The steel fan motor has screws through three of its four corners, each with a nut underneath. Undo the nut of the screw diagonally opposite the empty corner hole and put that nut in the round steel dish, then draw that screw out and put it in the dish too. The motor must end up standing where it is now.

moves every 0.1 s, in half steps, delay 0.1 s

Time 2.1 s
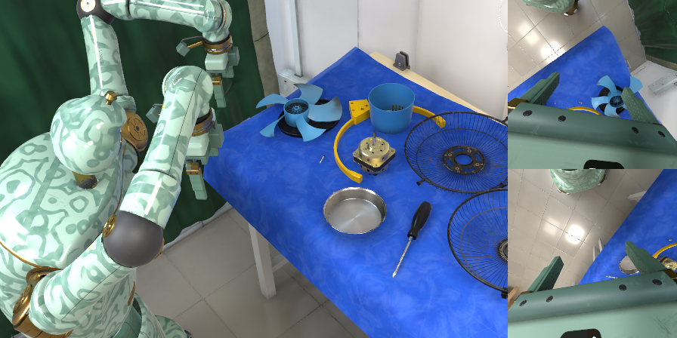C544 R452730480500600501514499599110e432695414 L455756580500600500515500599110e385699598

hold
R500504500 L499504498e506524517
R502516499e506514498 L502516499e514556531
R504532501501500502500e511528496 L506532500e518574530
R504546499e517540494 L511548501501500502500e516552505
R503554497e523546492 L516562497502500506500e527534491
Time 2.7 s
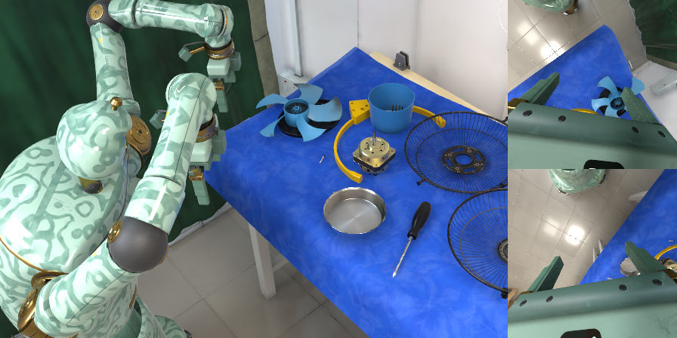C544 R453735480499600501514499599110e433698413 L456761580500600500514500599110e387708603

R499548498e523546492 L518564496503500508500e535532493
R500542500e520542496 L518558496503500508500e534536495
R498538501e518540496 L516552499500500506500e530538494
R497536499e516540497 L514550498500500506500e530538494
R498538501e518540498 L516552497503500508500e532538494
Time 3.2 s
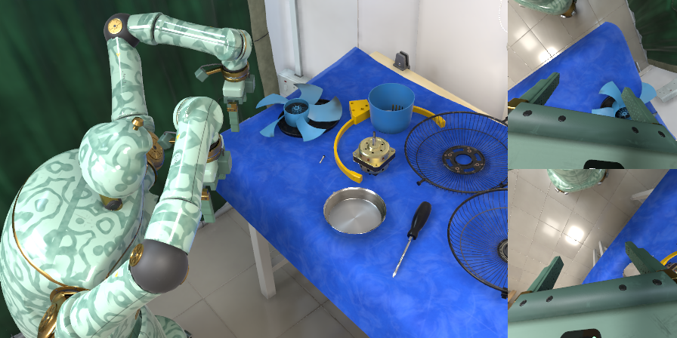C544 R454748479499600501514499599110e439710411 L461777580493600502514499599110e395718601

R498542501e518542498 L516556497503500508500e534540495
R498540501e518542498 L516556497501500508500e532540496
R494536500e516540499 L514552498500500506500e530538494
R492528501e513534500 L512542498499500504500e523534492
R494516500499500498500e505522503 L506526498501500504500e514524491
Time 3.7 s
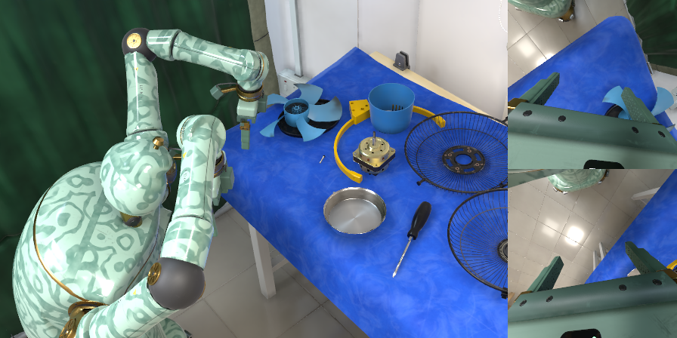C544 R453759479499600501514499599110e444721410 L466792579486599503515499599110e404729600

R494502500
hold
L498498501
hold
hold
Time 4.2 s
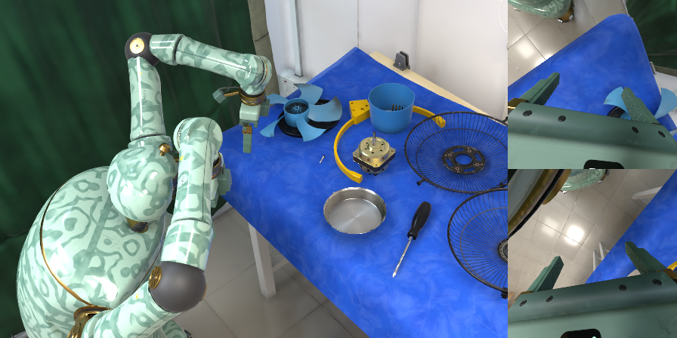C544 R452760480500600501514499599110e444724411 L466794579485599503514499599110e405732599

R521504501507512502460e521522493 L518482496498500488500
R543506503514524504460e535538486 L536466494496500476500
R555510501516530505460e541548484 L544462494495500472500
R553508501516530505460e537548486 L542460494495500472500
R551508502516528505466e531544486 L542460494494500470500
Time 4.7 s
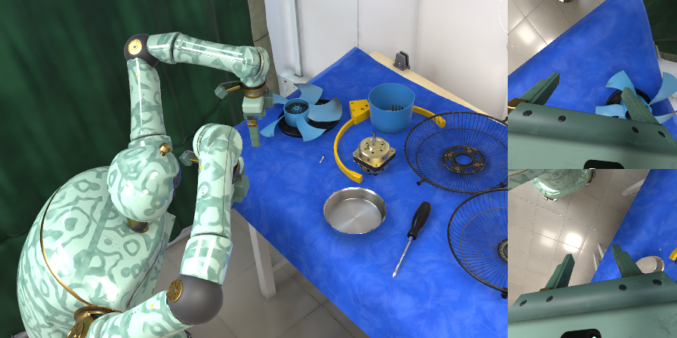C544 R460761480498600509529492595068e450731408 L472789578499600501514499599110e404733600

R553508501516530505500 L544458492494500470500
R553506501516530503500 L544458492495500472500
R553506501516530503500 L542458494495500472500
R553506501516528503500 L542460494495500472500
R553506501516528505500 L542460494495500472500
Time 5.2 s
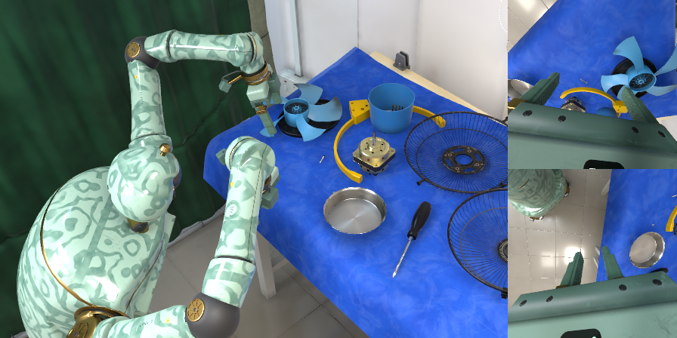C544 R475763480498597524554481582034e456740405 L484778576525597496514500599110e403737602

R553506501516530505500 L541468491498500473500
R555506501518530503500 L541478489498500473500
R555506501518530503500 L540482487496500476500
R555506501516530505500 L540482487496500476500
R553506501516530505500 L541482489496500476500
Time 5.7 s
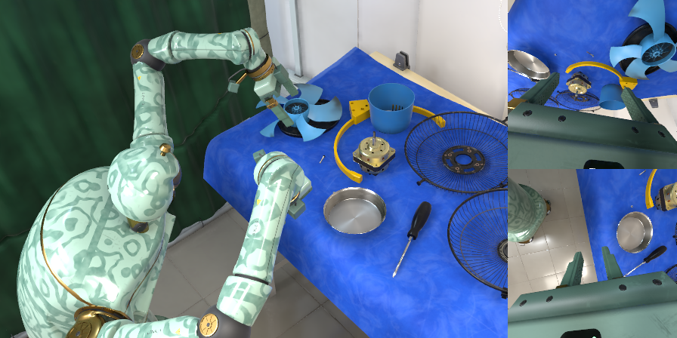C544 R491765481503591541577472557034e460748402 L497769573549587493514500599110e406741605

R553506501516528503500 L539482489496502476500
R555506501516528503500 L538482487496502476500
R556508503516530503500 L538482487496500476500e519524513
R556520505516530503500 L538482487496498476500
R557534507516528503500 L538480487496500476500
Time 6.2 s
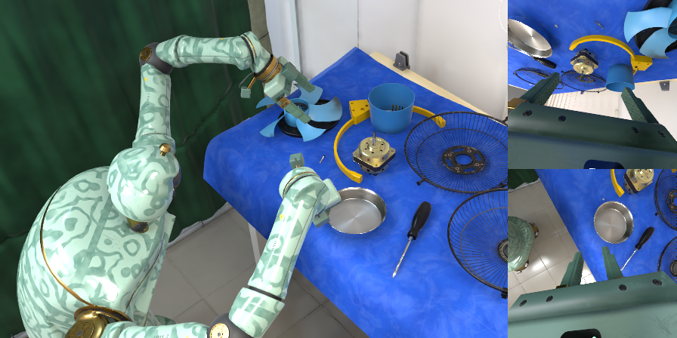C544 R507767481512585552591469529034e463754402 L508765570567574490515500599110e410746608

R557542507516528505500 L538482487497500478500
R559544506516530503500 L539482489496500476500
R557542507516530503500 L536480488496500476500
R557542507516528503500 L536478488496500476500
R558542504516528503500 L536480488496500476500
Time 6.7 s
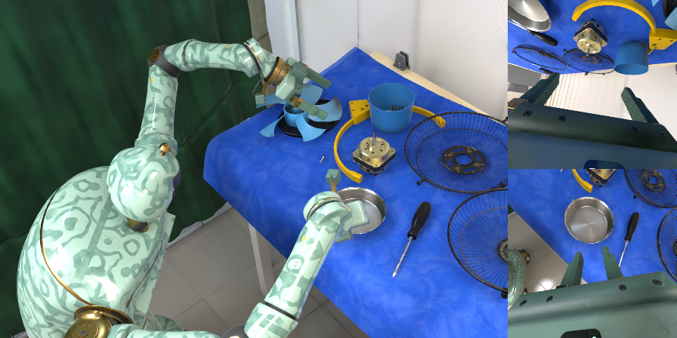C544 R523779483523577559596472500034e466766402 L519760567581558488515500599110e415750609

R558542504516528503500 L538480487496500476500
R557542507516530503500 L537480490496500476500
R557542507516530503500 L537478490496500476500
R559542506516528503500 L537478490496500476500
R558542504516528503500 L532480489497500478500
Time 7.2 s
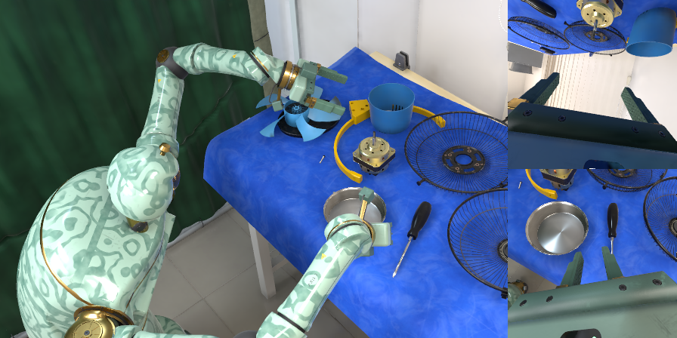C544 R539791484536570562593478470034e468777406 L529755564591539486515500599110e420752609

R560542503516530503500 L519488494498500486500
R554538505516528503500
R532522502509518501500
R511506501
R500498500
